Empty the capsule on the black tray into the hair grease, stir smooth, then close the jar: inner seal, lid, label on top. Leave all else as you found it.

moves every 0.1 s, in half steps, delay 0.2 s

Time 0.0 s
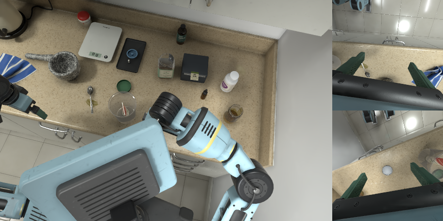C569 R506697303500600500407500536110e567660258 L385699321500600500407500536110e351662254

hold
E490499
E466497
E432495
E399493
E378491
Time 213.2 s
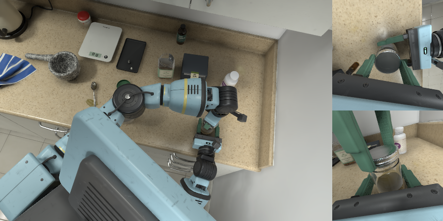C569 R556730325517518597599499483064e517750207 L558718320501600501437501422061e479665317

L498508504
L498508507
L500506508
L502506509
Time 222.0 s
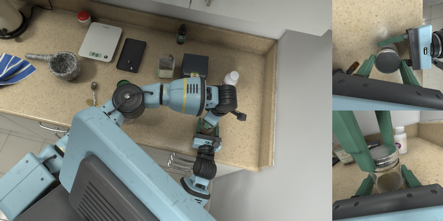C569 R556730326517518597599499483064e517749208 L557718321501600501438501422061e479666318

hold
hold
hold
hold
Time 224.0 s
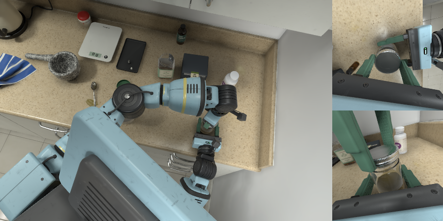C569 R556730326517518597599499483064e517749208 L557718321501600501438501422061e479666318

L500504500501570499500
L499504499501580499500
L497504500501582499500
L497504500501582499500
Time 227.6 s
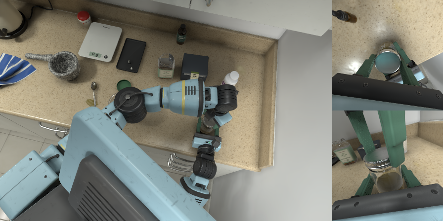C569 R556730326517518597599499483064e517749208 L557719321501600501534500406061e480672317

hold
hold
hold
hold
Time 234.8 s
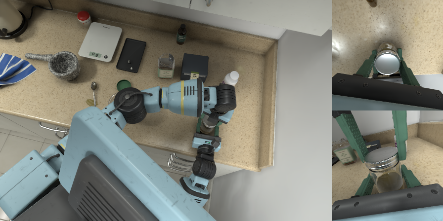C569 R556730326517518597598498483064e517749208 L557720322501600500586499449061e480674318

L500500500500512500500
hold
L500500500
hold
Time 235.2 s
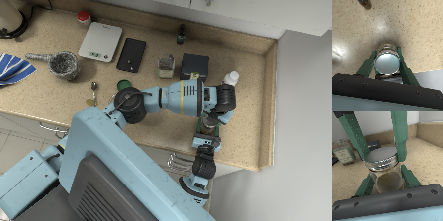C569 R556730326518518597598498482064e516749208 L557720322502600500582499443061e480674318

hold
hold
hold
R499500499501496501500
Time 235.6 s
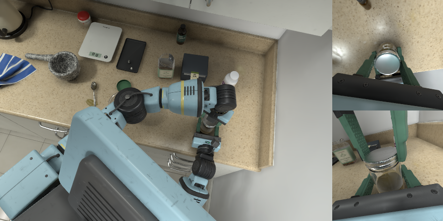C569 R556730326518518597598498482064e516749208 L557720322501600500582499443061e480674318

hold
hold
hold
hold
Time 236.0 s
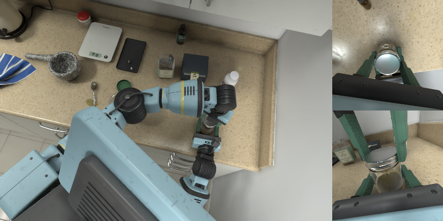C569 R556730326517518597598499483064e517749208 L557720322501600500582499443061e480674317

hold
hold
hold
hold
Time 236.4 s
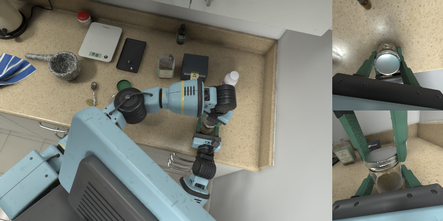C569 R556730326517518597599499483064e517749208 L557720322501600500582499443061e480674317

hold
hold
hold
hold
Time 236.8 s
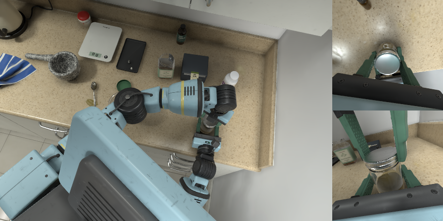C569 R556730326517518597599499483064e517749208 L557720322501600500582499443061e480674317

hold
hold
hold
hold
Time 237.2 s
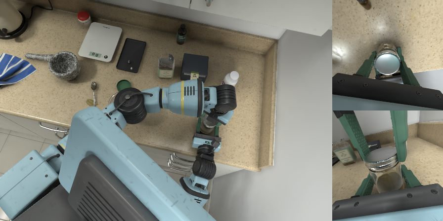C569 R556730326517518597599499483064e517749208 L557720322501600500582499443061e480674317

hold
hold
hold
hold
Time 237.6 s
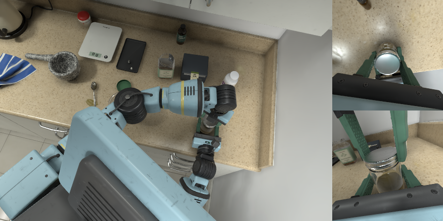C569 R556730326517518597599499483064e517749208 L557720322501600500582499443061e480674317

hold
hold
hold
hold
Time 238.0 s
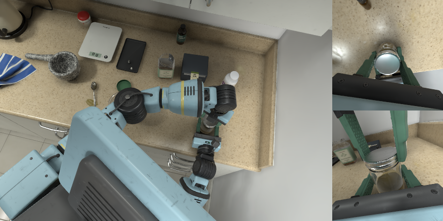C569 R556730326517518597599499483064e517749208 L557720322501600500582499443061e480674317

hold
hold
hold
hold
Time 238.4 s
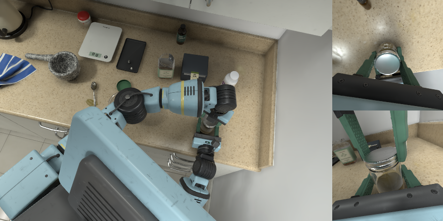C569 R556730326517518597599499483064e517749208 L557720322501600500582499443061e480674317

hold
hold
hold
hold
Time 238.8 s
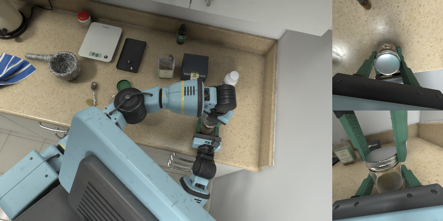C569 R556730326517518597599499483064e517749208 L557720322501600500582499443061e480674317

hold
hold
hold
hold
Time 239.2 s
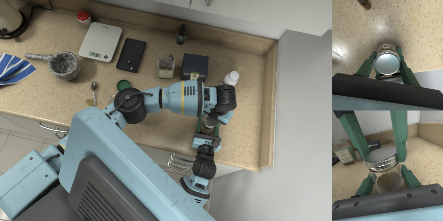C569 R556730326517518597599499483064e517749208 L557720322501600500582499443061e480674317

hold
hold
hold
hold
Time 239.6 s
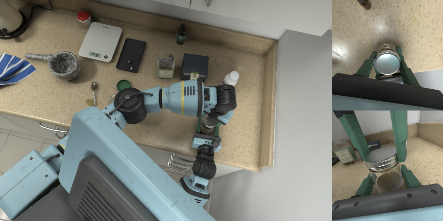C569 R556730326517518597599499483064e517749208 L557720322501600500582499443061e480674317

hold
hold
hold
hold
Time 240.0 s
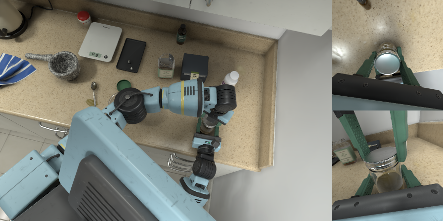C569 R556730326517518597599499483064e517749208 L557720322501600500582499443061e480674317

hold
hold
hold
hold
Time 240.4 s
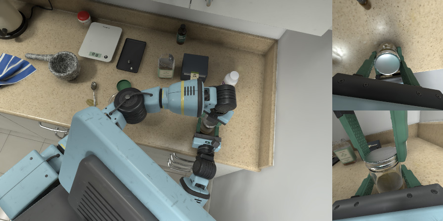C569 R556730326517518597599499483064e517749208 L557720322501600500582499443061e480674317

hold
hold
hold
hold
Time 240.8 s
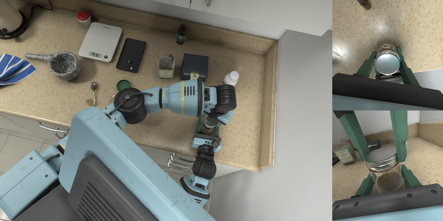C569 R556730326517518597599499483064e517749208 L557720322501600500582499443061e480674317

hold
hold
hold
hold
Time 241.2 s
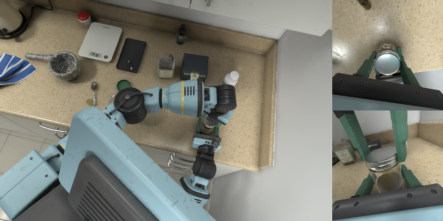C569 R556730326517518597599499483064e517749208 L557720322501600500582499443061e480674317

hold
hold
hold
hold
